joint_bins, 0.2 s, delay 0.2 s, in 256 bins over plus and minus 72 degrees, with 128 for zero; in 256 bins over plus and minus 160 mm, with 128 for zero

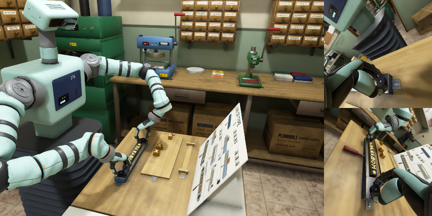R joints 45 65 -63 128 63 -57 42, 372 -137 36, -1 0 -100, 62 78 -1, 20, tips 13 26 104, 21 58 105, 6 60 105. L joints 72 51 -83 95 144 -84 -72, 379 126 36, 0 0 -100, 80 60 0, 20, tips 13 -25 104, 20 -58 105, 5 -57 105. Torso joints 293. Base. Camera 705 -784 631, -23 89 -40, 97 25 1

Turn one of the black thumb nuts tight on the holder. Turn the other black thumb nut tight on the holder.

123 108 132 127 136 71 187 16 128 128 128 128 128 128 128 128 128 133 118 124 125 130 104 111 17 128 128 128 128 128 128 128 128 128 128 128 128 128
